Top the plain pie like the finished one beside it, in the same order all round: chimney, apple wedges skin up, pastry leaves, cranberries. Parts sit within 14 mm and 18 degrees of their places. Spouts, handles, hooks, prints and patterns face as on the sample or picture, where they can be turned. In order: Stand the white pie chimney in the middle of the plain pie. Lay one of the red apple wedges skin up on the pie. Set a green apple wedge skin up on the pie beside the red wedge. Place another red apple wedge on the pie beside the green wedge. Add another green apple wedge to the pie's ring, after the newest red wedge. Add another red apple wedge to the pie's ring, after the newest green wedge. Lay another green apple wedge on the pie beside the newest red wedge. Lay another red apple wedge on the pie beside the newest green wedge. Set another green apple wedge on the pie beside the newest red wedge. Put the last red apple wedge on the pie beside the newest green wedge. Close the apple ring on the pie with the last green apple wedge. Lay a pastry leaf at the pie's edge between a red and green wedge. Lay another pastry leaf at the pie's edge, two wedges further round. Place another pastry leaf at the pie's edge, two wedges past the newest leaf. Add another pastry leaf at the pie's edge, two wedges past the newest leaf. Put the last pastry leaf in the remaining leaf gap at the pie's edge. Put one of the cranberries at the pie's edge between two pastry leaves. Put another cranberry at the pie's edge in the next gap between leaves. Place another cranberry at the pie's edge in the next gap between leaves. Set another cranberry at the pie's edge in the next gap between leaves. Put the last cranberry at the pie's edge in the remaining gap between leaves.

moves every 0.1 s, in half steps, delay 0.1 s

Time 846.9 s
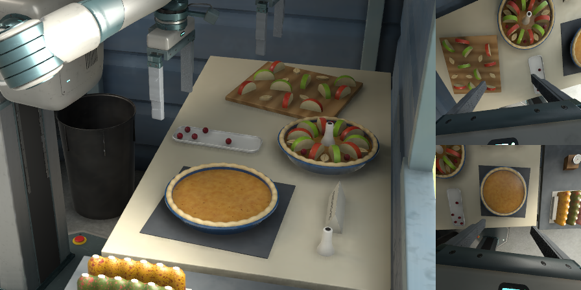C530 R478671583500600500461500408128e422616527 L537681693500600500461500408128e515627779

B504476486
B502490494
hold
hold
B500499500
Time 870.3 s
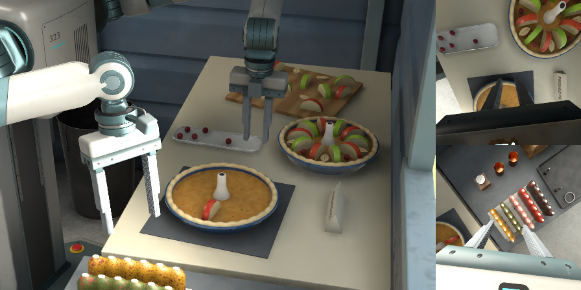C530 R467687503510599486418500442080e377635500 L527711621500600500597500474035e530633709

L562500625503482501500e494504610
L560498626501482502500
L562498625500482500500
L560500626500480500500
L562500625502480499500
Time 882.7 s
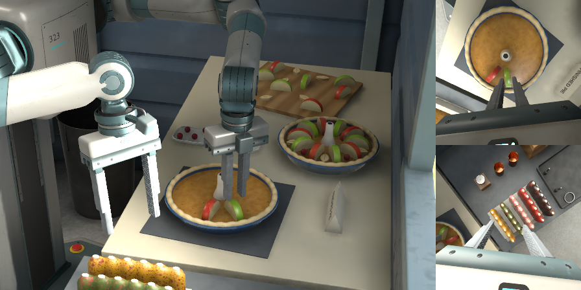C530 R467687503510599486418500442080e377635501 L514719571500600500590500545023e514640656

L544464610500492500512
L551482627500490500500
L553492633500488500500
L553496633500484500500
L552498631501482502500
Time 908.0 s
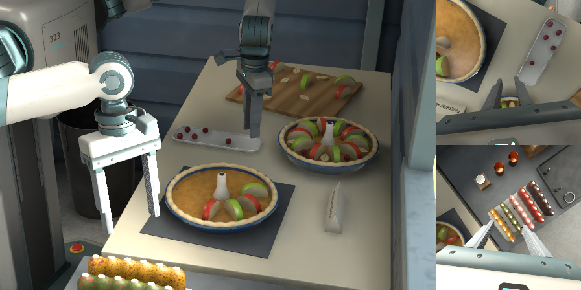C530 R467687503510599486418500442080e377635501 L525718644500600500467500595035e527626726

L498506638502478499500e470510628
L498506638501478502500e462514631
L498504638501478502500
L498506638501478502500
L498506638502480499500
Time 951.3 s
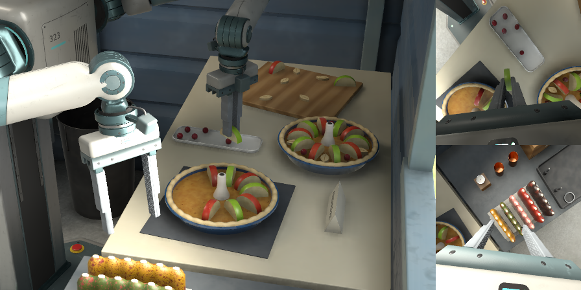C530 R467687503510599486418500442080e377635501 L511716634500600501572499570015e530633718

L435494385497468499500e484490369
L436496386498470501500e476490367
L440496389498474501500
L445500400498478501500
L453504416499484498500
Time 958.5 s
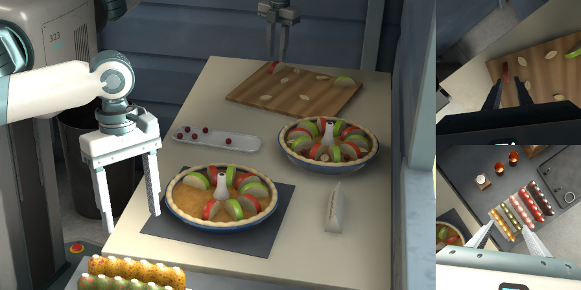C530 R467687504510599486418500442080e378635501 L549723772500600500579500438035e473657810

L502502511
hold
hold
hold
hold
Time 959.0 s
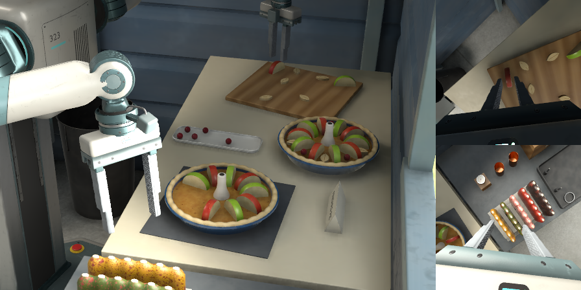C530 R467687504510599486418500442080e378635501 L550725775500600500575500433035e473658810

hold
L498498497
hold
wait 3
L497514499
L496528501500498500500
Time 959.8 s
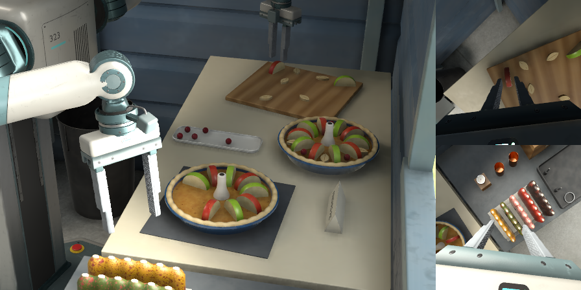C530 R467687504510599486418500442080e378635501 L550725775500600500575500433035e473658810

L496536501
L497530499
L497522499
L497512499
hold
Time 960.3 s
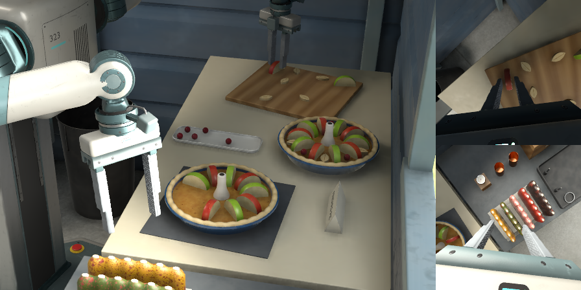C530 R467687504510599486418500442080e378635501 L550731775500600500575500434035e473658810

hold
hold
L500498500500500500480
hold
hold
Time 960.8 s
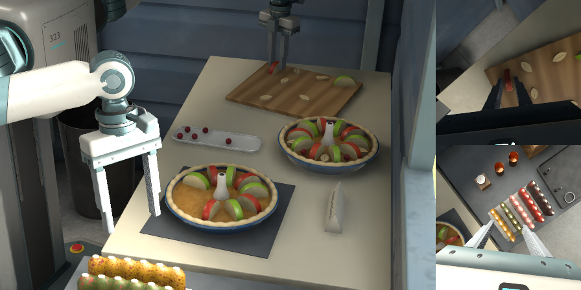C530 R467687504510599486418500442080e378635501 L550732775500600500575500434017e473658810

L497498499500500500497
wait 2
L497476499500500500496
L497456495500500500508
L487446470
L477452441500502500500
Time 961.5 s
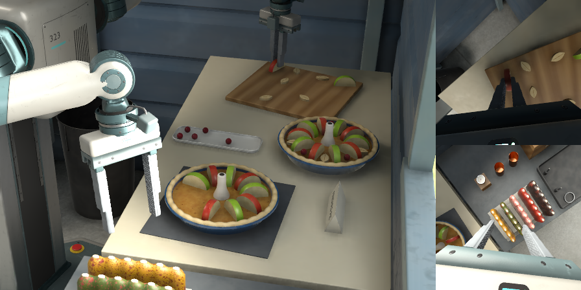C530 R467687504510599486418500442080e378635501 L550729775500600500575500434015e473658810

L467466407500506500500
L461478387500508500500
L456486373500510500500
L454490370498510501500
L454490370498512501500
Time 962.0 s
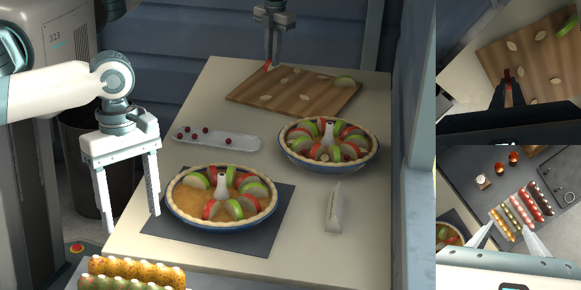C530 R467687504510599486418500442080e378635501 L544722756501600501573500431016e477657808

L454492370498516501500
Re503498501 L454492370498518501500e569482452
L454492370498520501500e575478443
L454490370498520501500e579478435
L454492370498520501500e583480426
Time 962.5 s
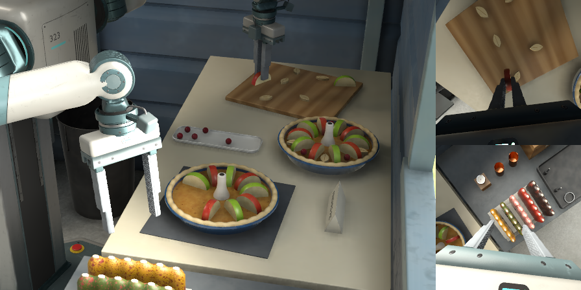C530 R467687503510599486418500442080e378635501 L534721727500600501564501423016e490654799

L454492370498522501500e584480417
L455492371498524501500e583476411
L455492371498524501500
L455492371498526501500
L452492371498526501500
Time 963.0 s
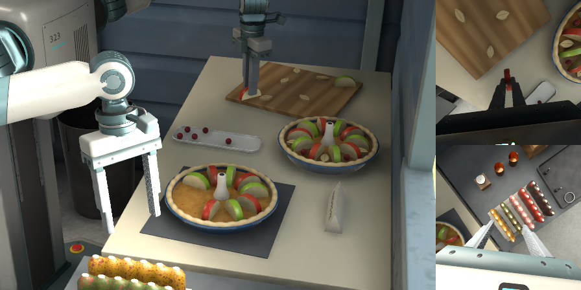C530 R467687503510599486418500442080e378635501 L525719699500600501550501414016e508649781

L452492371498526501500
L454494370498526501500e567484366
L455492371497526499500e558480363
L455492371497526499500
L453492372499526498500
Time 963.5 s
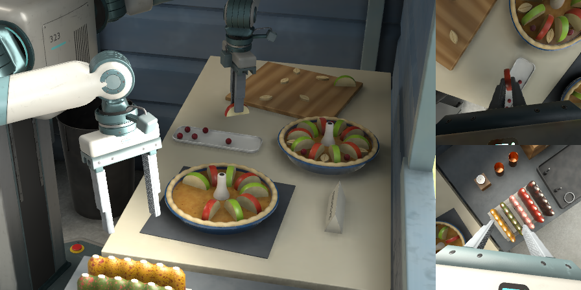C530 R467687503510599486418500442080e377635501 L515718670500600501532501405016e524645754

L455492371498524501500
L455492371498524501500
L456492373498524501500e514492356
L456492373497522499500e504490355
L456492373499522498500e498490360
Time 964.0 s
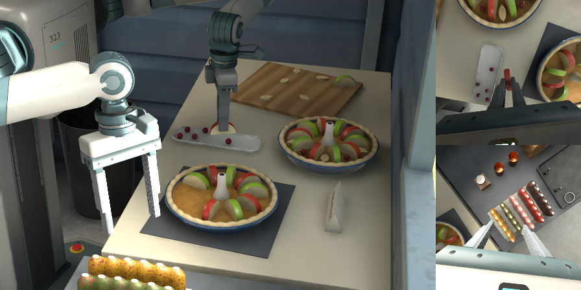C530 R467687503510599486418500442080e377635501 L506717642500600501514501401016e531643722

L453494372497520499500e488498356
L453496372498518501500e482500361
L456498373498518501500
L457498375497516499500
L458498379497514499500
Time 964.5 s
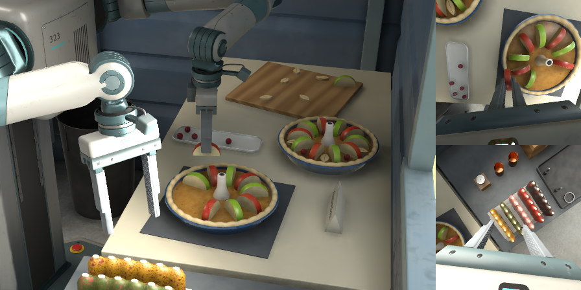C530 R467687503510599486418500442080e377635501 L497716616500600501500501400016e528641691

L462500393497510499500
L468502409497508499500
L477508436497506499500
L485512460
L492512481499502498500
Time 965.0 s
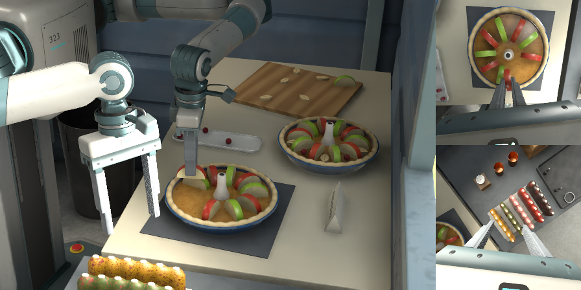C530 R467687503510599486418500442080e377635501 L489716590500600501491501400016e521643669

hold
hold
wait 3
L501498504
hold
hold
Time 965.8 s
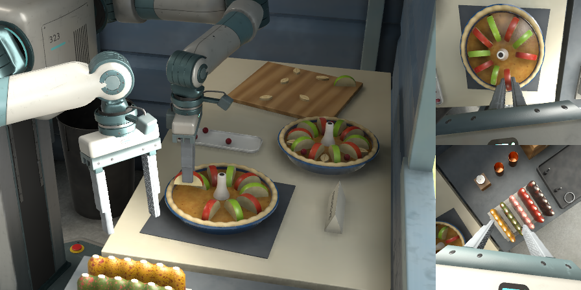C530 R467687503510599486418500442080e377635501 L488718588500600501490501401016e520644666

hold
L502516503
L505532504
L505540504
L502536503
L499526503
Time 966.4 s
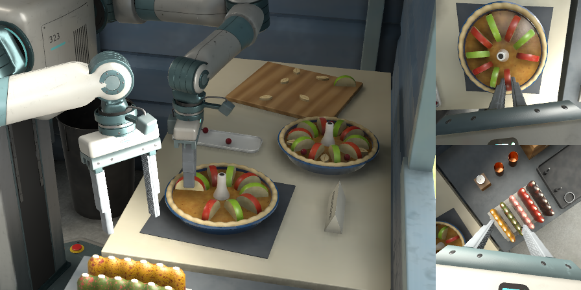C530 R467687503510599486418500442080e377635501 L489723588500600501490501401016e520647666

L498514504
L497504502
L499500503500500500510
L499500503500500500507
hold
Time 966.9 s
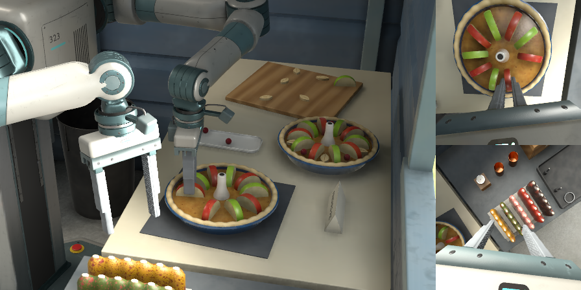C530 R467687503510599486418500442080e377635501 L489726588500600501490501401026e520649666

hold
hold
hold
L498484501
L498472501
L499458503
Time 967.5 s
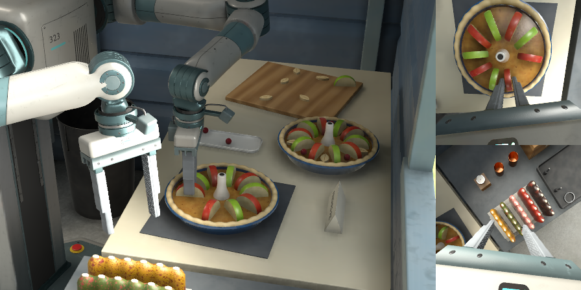C530 R467687503510599486418500442080e377635501 L489726588500600501490501401023e520649666

L502454506500498500500
L512456521500486500500
L526460538500470500500
L540470560498458501500
L551478577500454500512e530480581
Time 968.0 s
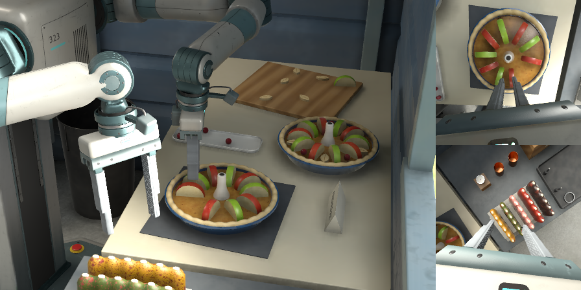C530 R467687503510599486418500442080e377635501 L491717592500600501501501400023e521644669

L558486586500454500500e530484588
L560490590500454500500e528488592
L560492590500454500500e524494594
L560494590500454500500e521496596
L560494590501454502500
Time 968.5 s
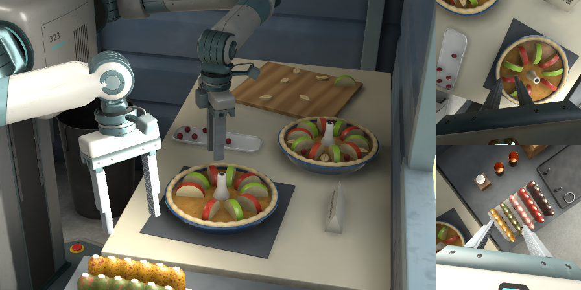C530 R467687503510599486418500442080e377635501 L504714610500600500535500406035e528640689

L561494591501454502500
L561494591502454499500
L561492591502454499500
L560492590502454499500
L560492590500454500500
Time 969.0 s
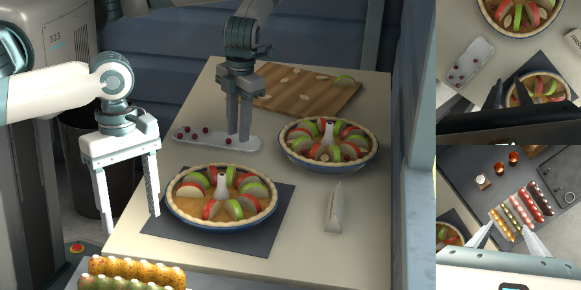C530 R467687503510599486418500442080e377635501 L518713629500600500565500424035e531640711

L560494590500454500500e494496588
L560494590500454500500
L560496590502454499500
L560496590502454499500
L562496589502452499500
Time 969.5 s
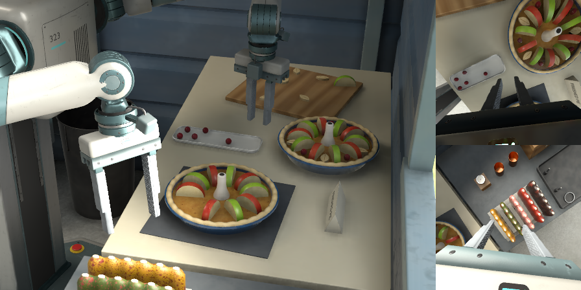C530 R467687503510599486418500442080e377635501 L531712648500600500587500451035e529639731

L561496591500452500500
L561498591500454500500
L561498591500454500500e479506569
L560498590502454499500e479504562
L562498589502454499500e478504558
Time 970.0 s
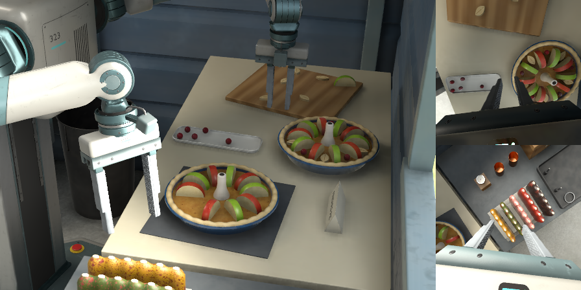C530 R467687503510599486418500442080e377635501 L545712668499600500599501485035e525641749

L559498588502454499500e480508552
L560498590502454499500e478506550
L560500590501454497500e477504549
L560502590499454498500
L559504588499454498500
